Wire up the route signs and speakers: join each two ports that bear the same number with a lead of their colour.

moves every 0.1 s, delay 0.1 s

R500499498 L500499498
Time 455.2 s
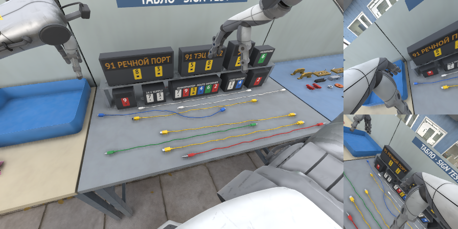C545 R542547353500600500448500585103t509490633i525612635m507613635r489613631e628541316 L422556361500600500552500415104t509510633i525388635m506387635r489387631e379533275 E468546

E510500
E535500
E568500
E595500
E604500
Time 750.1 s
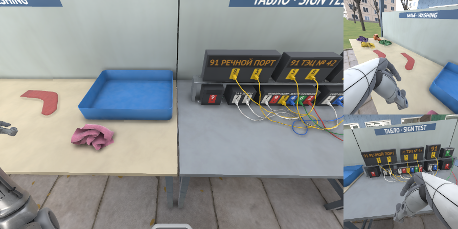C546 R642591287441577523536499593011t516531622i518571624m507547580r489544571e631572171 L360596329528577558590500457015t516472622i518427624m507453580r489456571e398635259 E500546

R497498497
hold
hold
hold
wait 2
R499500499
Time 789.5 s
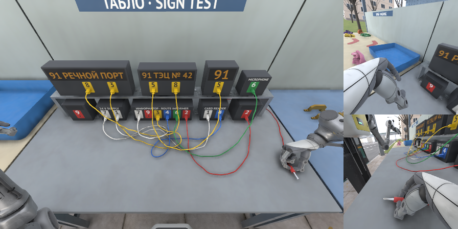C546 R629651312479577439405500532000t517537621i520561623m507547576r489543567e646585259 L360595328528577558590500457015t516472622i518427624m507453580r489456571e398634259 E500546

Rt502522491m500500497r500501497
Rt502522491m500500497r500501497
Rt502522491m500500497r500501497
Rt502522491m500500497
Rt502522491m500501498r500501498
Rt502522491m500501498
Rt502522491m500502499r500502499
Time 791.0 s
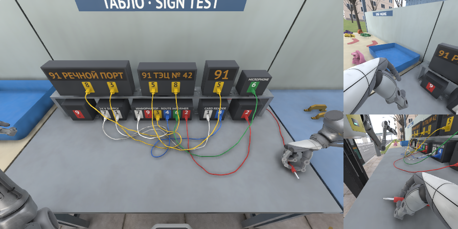C546 R629648312474577441409500541001t518537622i520561623m507549568r489547560e647583256 L360595328528577558590500457015t516472622i518427624m507453580r489456571e398634258 E500546

R502467497500523501500t501514495i502487494
R503466497501524501500t501517494i502485492
R506460497501526500500t501519492i503483490e512455463
R509453495500528500500t502521491i503481488r500500501e510440464
R509455495500524501500t502522490i504480487e506440472
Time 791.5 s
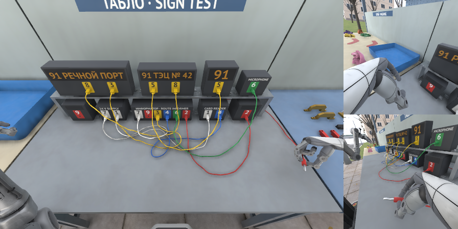C546 R630630312452577459435500576001t517537622i520561623m507549567r489547559e654566239 L360595328528577558590500457015t516472622i518427624m507453580r489456571e398635259 E500546

R507464496500519501500t502522491e500444483
R506470497500516501500t502522491e497450489
R505473497500514501500t502521491i504481489e496462488
R505471497500515501500t501516494i503485492r500500499e496479475
R506467495499517500500t501514495i503487494e497498460
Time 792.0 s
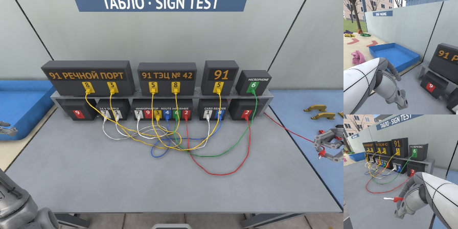C546 R634613312440577477463499593001t518537622i519561623m507549567r489547560e654538228 L360596328528577558590500457015t516472622i518427624m507453580r489456571e398635259 E500546

R508463493500519500500t500512495i502489494e496510450
R508465494501517500500t501515494i502486492e496515458
R506472496500513500500t501517493i501484491r500500501e496514470
R503484499500508500500t502519492i503482489e497511482
R500493500t502522491i501480488e499504494
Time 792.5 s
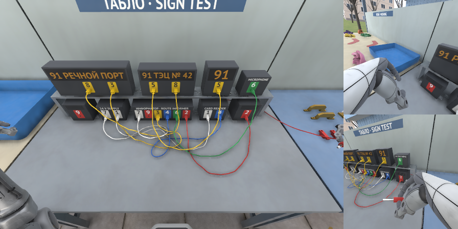C546 R638597311437577494491500600001t517537622i523561623m507549567r489547560e652541208 L360595328528577558590500457015t516472622i518427624m507453580r489456571e398635259 E500546

R499498499t502522491
Rt502522491
Rt502522491
Rt502522491
Rt502522491
Rt502522491 B500501500
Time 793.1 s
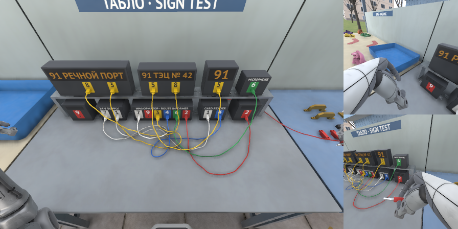C546 R637596311436577495492500600001t518538622i520561623m507549567r489547560e651542206 L360595328528577558590500457015t516472622i518427624m507453580r489456571e398634259 E500546

Rt502521491 B497504500
Rt502521490 B494510500
Rt502521490 B490518500
Rt502521491 B486525500
Rt502518492i503483490 B482531500
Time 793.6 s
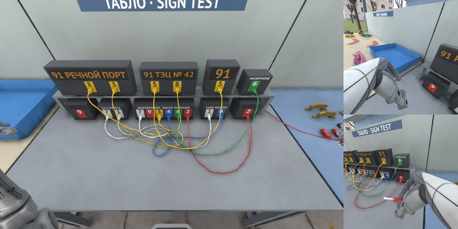C546 R637596310436577495492500600001t518538622i520561623m507549567r489547560e650542205 L359595328528577558590500457015t516472622i518427624m507453580r489456571e397634258 E500546

Rt501513495i502488494r500500499 B478536499
Rt500509497i501491496 B475542499
Rt501509497 B473547499
Rt500510497 B471551500
Rt501510496 B468555500
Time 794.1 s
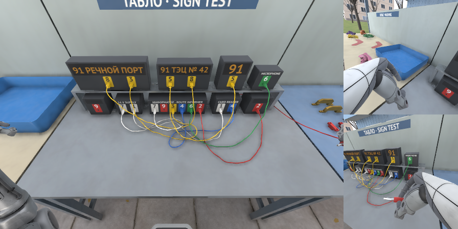C546 R637596310436577495492500600002t517537622i519561623m507549567r489547559e650542205 L359595328528577558590500457015t516472622i518427624m507453580r489456571e397634259 E500546

Rt501510496r500500501 B466558499
Rt501510496i502491495 B464561499
Rt500510496 B463562499
Rt500510496 B463563500
Rt500510497 B464563499
